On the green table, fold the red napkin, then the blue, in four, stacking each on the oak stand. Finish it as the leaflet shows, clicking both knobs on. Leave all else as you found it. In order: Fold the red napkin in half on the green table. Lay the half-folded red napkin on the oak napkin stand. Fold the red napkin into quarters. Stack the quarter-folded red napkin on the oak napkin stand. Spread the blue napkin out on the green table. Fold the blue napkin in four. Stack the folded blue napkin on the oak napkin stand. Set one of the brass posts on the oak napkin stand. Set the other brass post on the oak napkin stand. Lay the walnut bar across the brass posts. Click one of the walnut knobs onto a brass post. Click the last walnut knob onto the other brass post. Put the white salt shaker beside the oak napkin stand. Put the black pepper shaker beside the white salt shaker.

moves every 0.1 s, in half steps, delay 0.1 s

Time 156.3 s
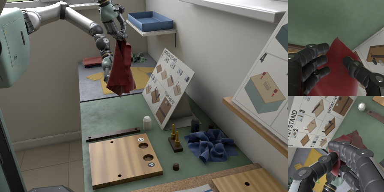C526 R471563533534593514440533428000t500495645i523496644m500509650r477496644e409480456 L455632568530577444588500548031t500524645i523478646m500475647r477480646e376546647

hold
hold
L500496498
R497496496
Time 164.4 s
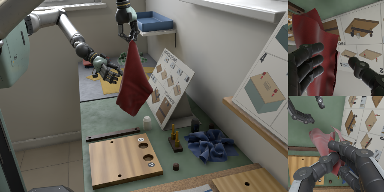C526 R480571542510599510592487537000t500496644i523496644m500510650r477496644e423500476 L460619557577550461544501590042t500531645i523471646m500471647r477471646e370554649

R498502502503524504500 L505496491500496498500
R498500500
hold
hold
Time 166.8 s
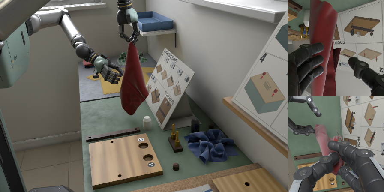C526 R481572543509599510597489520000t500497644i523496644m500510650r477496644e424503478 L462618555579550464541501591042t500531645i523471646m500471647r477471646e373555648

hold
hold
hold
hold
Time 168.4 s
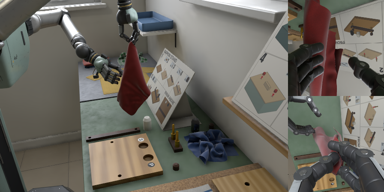C526 R481572543509599510597489520000t500497644i523496644m500510650r477496644e424503478 L462618555579550464541501591042t500531645i523471646m500471647r477471646e373555648

hold
hold
hold
hold
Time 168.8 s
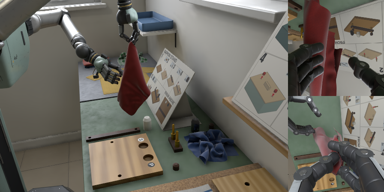C526 R481572543509599510597489520000t500497644i523496644m500510650r477496644e424503478 L462618555579550464541501591042t500531645i523471646m500471647r477471646e373555648

hold
hold
hold
hold
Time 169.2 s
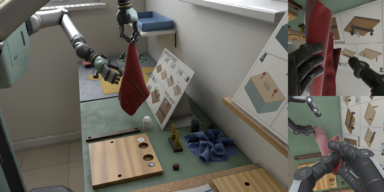C526 R481572543509599510597489520000t500497644i523496644m500510650r477496644e424503478 L462618555579550464541501591042t500531645i523471646m500471647r477471646e373555648

hold
hold
hold
hold
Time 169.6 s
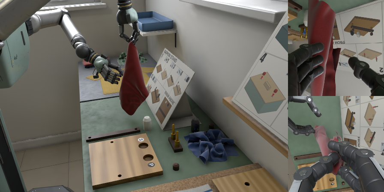C526 R481572543509599510597489520000t500497644i523496644m500510650r477496644e424503478 L462618555579550464541501591042t500531645i523471646m500471647r477471646e373555648

hold
hold
hold
hold
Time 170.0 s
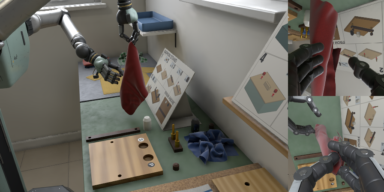C526 R481572543509599510597489520000t500497644i523496644m500510650r477496644e424503478 L462618555579550464541501591042t500531645i523471646m500471647r477471646e373555648

hold
hold
hold
hold
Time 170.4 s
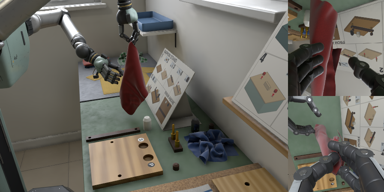C526 R481572543509599510597489520000t500497644i523496644m500510650r477496644e424503478 L462618555579550464541501591042t500531645i523471646m500471647r477471646e373555648

hold
hold
hold
hold
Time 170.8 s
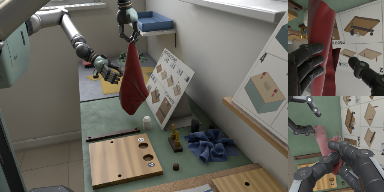C526 R481572543509599510597489520000t500497644i523496644m500510650r477496644e424503478 L462618555579550464541501591042t500531645i523471646m500471647r477471646e373555648

hold
hold
hold
hold
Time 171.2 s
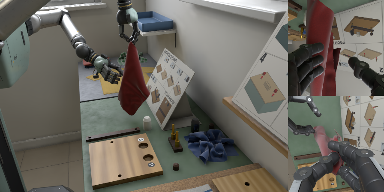C526 R481572543509599510597489520000t500497644i523496644m500510650r477496644e424503478 L462618555579550464541501591042t500531645i523471646m500471647r477471646e373555648

hold
hold
hold
hold
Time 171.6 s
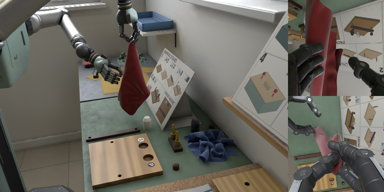C526 R481572543509599510597489520000t500497644i523496644m500510650r477496644e424503478 L462618555579550464541501591042t500531645i523471646m500471647r477471646e373555648

hold
hold
hold
hold
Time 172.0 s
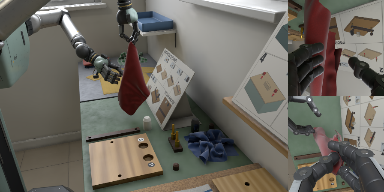C526 R481572543509599510597489520000t500497644i523496644m500510650r477496644e424503478 L462618555579550464541501591042t500531645i523471646m500471647r477471646e373555648

hold
hold
hold
hold
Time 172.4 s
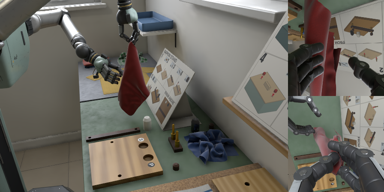C526 R481572543509599510597489520000t500497644i523496644m500510650r477496644e424503478 L462618555579550464541501591042t500531645i523471646m500471647r477471646e373555648

hold
hold
hold
hold
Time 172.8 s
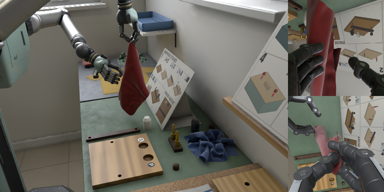C526 R481572543509599510597489520000t500497644i523496644m500510650r477496644e424503478 L462618555579550464541501591042t500531645i523471646m500471647r477471646e373555648

hold
hold
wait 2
L503500508500508498500t500497500i500502500m500503500r500502500
L509502521499518496500t500498500i500501500m500501500r500500501
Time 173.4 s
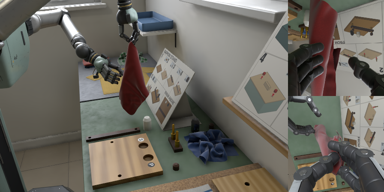C526 R481572543509599510597489520000t500497644i523496644m500510650r477496644e424503478 L462618555579550464541501591042t500531645i523471646m500471647r477471646e373555648

L513504535497526494500t500495499i500502500m500503499r500502500
L517504540495534495500t500498500i500502500m500503500r500502500
R497498496500502500500 L529506537495542493500t500497500i500501500m500502500
L539506523493546491500t500494499i500503500m500504500r500504500
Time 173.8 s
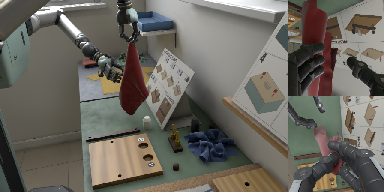C526 R481572543509599510597489520000t500497644i523496644m500510650r477496644e424503478 L465620562572546449557501582036t500527645i523473646m500473646r477473647e366554650

L547506502491546491500t500500501i500499500m500501500r500500501
R497500496 L549504486493542493500t500501500i500501500r500501500
L539502475496526497500
L528500470t500501500
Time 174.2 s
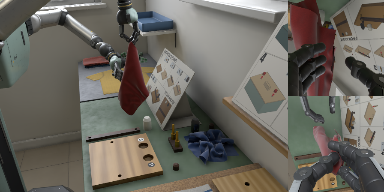C526 R481572543509599510597489519000t500497644i523496644m500510650r477496644e424503478 L474621563554538425581500559032t500526645i523474646m500476647r477475647e375555647

L517498474
L508496481
L503498490
hold
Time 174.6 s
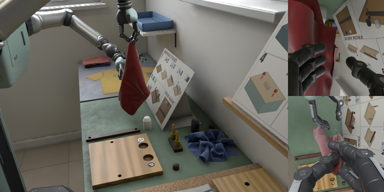C526 R481572543509599510597489519000t500497644i523496644m500510650r477496644e424503478 L479621558551537423583501555033t500526645i523475646m500476647r477475647e382556645

hold
hold
hold
L504498485t500498500i500502500m500501500r500502500e515494494
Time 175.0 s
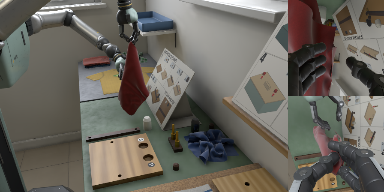C526 R481572543509599510597489519000t500497644i523496644m500510650r477496644e424503478 L479621558551538423583501555033t500526645i523475646m500476647r477475647e382556645

L509498475i500501500r500501500
L514500466t500494498i500502499m500503499r500503499
L513502464t500499500i500501500m500501500r500501500
L513498464t500497499i500501500m500502500r500502500
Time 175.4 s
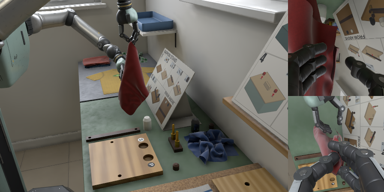C526 R481572543509599510597489519000t500497644i523496644m500510650r477496644e424503478 L481622554551538423583501555030t500524644i523476646m500477646r477477646e386556643

L514498466t500502501i500500501m500500501r500500501
L510500470
L507500477m500499500r500499500
L502498488i500501500
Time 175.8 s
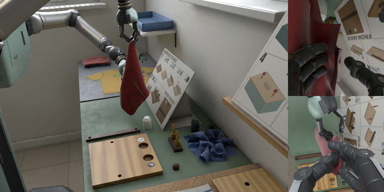C526 R481572543509599510597489519000t500497644i523496644m500510650r477496644e424503478 L484622547551538423583501555029t500524645i523476647m500477647r477477647e391557640

hold
hold
hold
Lt500498500i500502500m500502500r500502500
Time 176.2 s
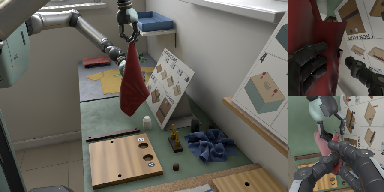C526 R481572543509599510597489519000t500497644i523496644m500510650r477496644e424503478 L485622545551538423583501555030t500525645i523477647m500477647r477477647e392557639

Lt500495500i500505500m500505500r500505500
Li500505500
Lt500495500i500505500m500505500r500505500
Lt500495500i500505500m500505500r500505500
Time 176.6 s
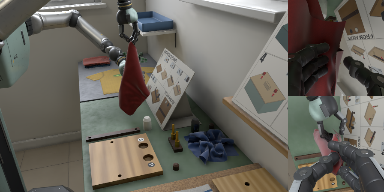C526 R481572543509599510597489519000t500497644i523496644m500510650r477496644e424503478 L485622545551538423583501555023t500521645i523481647m500480647r477480647e392557639

Lt500495500i500505500m500505500r500505500
Lt500495500i500505500m500505500r500505500
Lt500495500i500505500m500505500r500505500
Lt500495500i500505500m500505500r500505500
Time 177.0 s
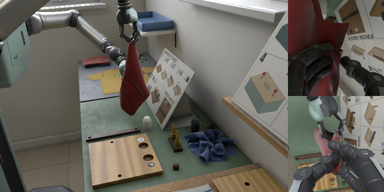C526 R481572543509599510597489519000t500497644i523496644m500510650r477496644e424503478 L485622545551538423583501555012t500516645i523486647m500486647r477486647e392557639

Lt500495500i500505500m500505500r500505500
Lt500495500i500505500m500505500r500505500
Lt500495500i500505500m500505500r500505500
Lt500495500i500506500m500505500r500505500
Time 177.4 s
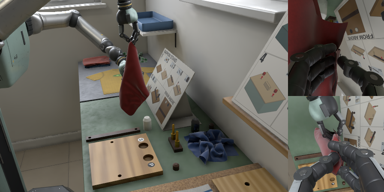C526 R481572543509599510597489519000t500497644i523496644m500510650r477496644e424503478 L485622545551538423583501555001t500511645i523492647m500492647r477492647e392557639

Lt500495500i500506500m500506500r500506500
Lt500494500i500505500m500508499r500506500
Lt500495498i500502499m500505498r500502499
Lt500490495i500504498m500509496r500504498
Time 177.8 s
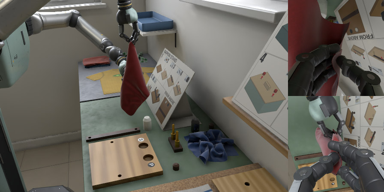C526 R481572543509599510597489519000t500497644i523496644m500510650r477496644e424503478 L485622545551538423583501555000t500509647i523498647m500492649r477497647e392557639

Lt500485493i500506497m500512495r500506497
Lt500485493
L500498498
hold
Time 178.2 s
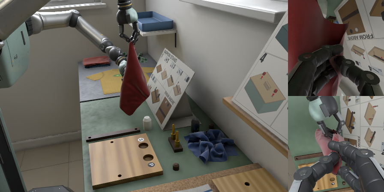C526 R481572543509599510597489519000t500497644i523496644m500510650r477496644e424503478 L485622545551538423583501555000t500507646i523503645m500491649r477501646e392557639

hold
L497498496
hold
hold
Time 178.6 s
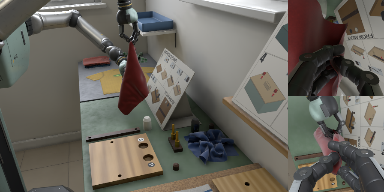C526 R481572543509599510597489519000t500497644i523496644m500510650r477496644e424503478 L485622545551538423583501555000t500507646i523504644m500491649r477501646e393557639

hold
hold
hold
hold
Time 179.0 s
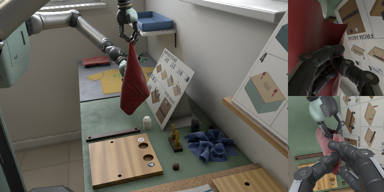C526 R481572543509599510597489519000t500497644i523496644m500510650r477496644e424503478 L485622545551538423583501555000t500507646i523504644m500491649r477501646e393557639

hold
hold
hold
hold
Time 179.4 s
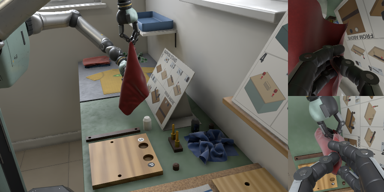C526 R481572543509599510597489519000t500497644i523496644m500510650r477496644e424503478 L485622545551538423583501555000t500507646i523504644m500491649r477501646e393557639

hold
hold
hold
hold
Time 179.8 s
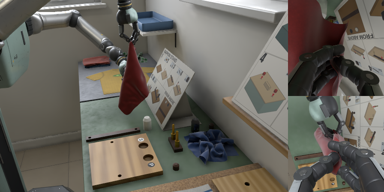C526 R481572543509599510597489519000t500497644i523496644m500510650r477496644e424503478 L485622545551538423583501555000t500507646i523504644m500491649r477501646e393557639

hold
hold
hold
hold
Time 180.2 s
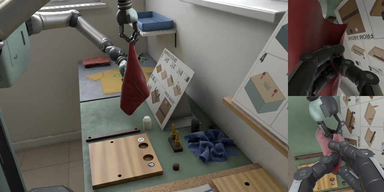C526 R481572543509599510597489519000t500497644i523496644m500510650r477496644e424503478 L485622545551538423583501555000t500507646i523504644m500491649r477501646e393557639

hold
hold
hold
hold
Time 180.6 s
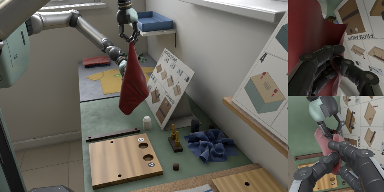C526 R481572543509599510597489519000t500497644i523496644m500510650r477496644e424503478 L485622545551538423583501555000t500507646i523504644m500491649r477501646e393557639

hold
hold
R491498491500490498500 L493492505506508501500
R486496486500482498500 L488486514512520502500
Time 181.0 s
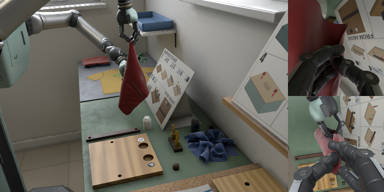C526 R481572543509599510597489519000t500497644i523496644m500510650r477496644e424503478 L485622545551538423583501555000t500507646i523504644m500491649r477501646e393557639

R479494479497474496500 L485480522521530503500
R475494475497466496500 L479476525525536507500
R472492473497460496500 L476472531529544508500e528436480
R470494472496456497500 L474468532531548508500e538424469
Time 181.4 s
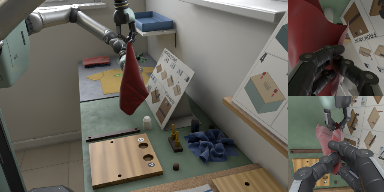C526 R477571539510599511592487538000t500497644i523496644m500510650r477496644e425499471 L482619550534549420593497538000t500506645i523505644m500490650r477502645e393549639

R464494470495454495500 L478464531533550508500e549426455
R460496471495454495500 L481464525535550507500e557430442
R458498471496456497500 L488462518537548503500e560432432
R456498471496458497500 L493458511536548495500e555432426
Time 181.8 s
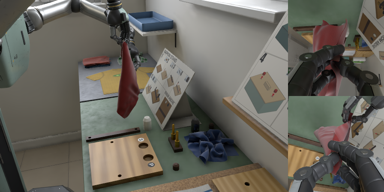C526 R470570534510599510573486567000t500497644i523496644m500510650r477496644e423494461 L477613557503569427600497502000t500506645i523505644m500490650r477503645e401534631

R450500472494460497500 L499458504537546489500e548434423
R446502475494460497500e485480476 L502456498536544483500e542438422
R442504475494460497500e485480476 L507454491536544481500m500515494e537442416
R440506476494460499500e487486478 L510456487538546481500e534444409
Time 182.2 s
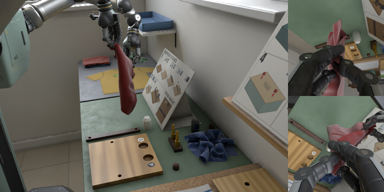C526 R460571529509599509548488587000t500497644i523496644m500510650r477496644e420490454 L476604560488585449594494467000t500505645i523505644m500489650r477503645e410520617

R445508479494462499500 L511458478538546481500e532450407
R447510483494462499500 L514458472536546479500e522450408
R444514489492462501500 L516458466531546478500e515458417
R441520494492462503500 L513460460525548479500e510466426
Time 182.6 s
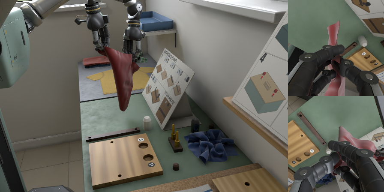C526 R448573524508599507521492597000t500497644i523496644m500510650r477496644e417487449 L480595557490597477577493436000t500505645i523505644m500489650r477503645e415508599

R443524499493462505500 L512462452519550479500e505468431
R446528505493464507500 L515464446517552480500e501468431
R454526506495470507500 L513470448516546482500
R461522507495474507500 L510474452514538484500
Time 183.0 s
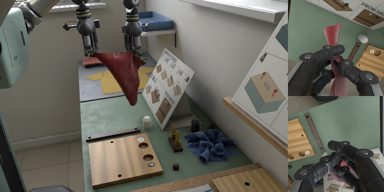C526 R437578524504600503493497600000t500498643i523496644m500511650r477496644e416486450 L483587547500600496547496412000t500505645i523505644m500489650r477503645e415500585

R470516504495480507500 L507480465511528489500
R476512503497486504500 L507486477505518491500
L505492489501508494500
R494502501500498500500t500507497
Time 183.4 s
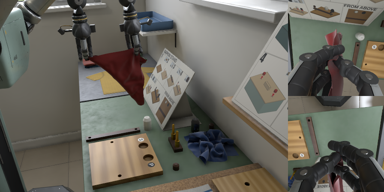C526 R430582525500600500477500597000t500499643i523496644m500511650r477495644e417487453 L485583539509600503525500403000t500505645i523505644m500490650r477501646e414496577

L500498500500500500500
hold
hold
hold
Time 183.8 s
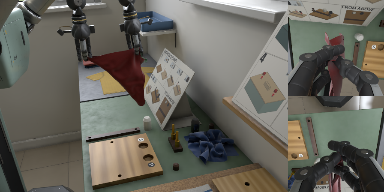C526 R430583526500600500476500597000t500499643i523496644m500511651r477495644e417487453 L486583539510599503523500403000t500505645i523505644m500490650r477501646e414496576

hold
hold
hold
hold
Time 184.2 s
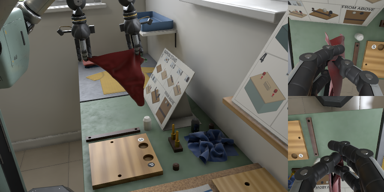C526 R430583526500600500476500597000t500499643i523496644m500511651r477495644e417487453 L486583539510599503523500403000t500505645i523505644m500490650r477501646e414496576

L492500499
L484498498
L481498496
L484498498
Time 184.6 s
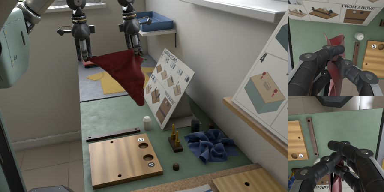C526 R430583526500600500476500597000t500499643i523496644m500512651r477495644e417487453 L484583539510599503524500403000t500505645i523505644m500489650r477502645e413495577

R500498500 L490500499
hold
hold
L496498499
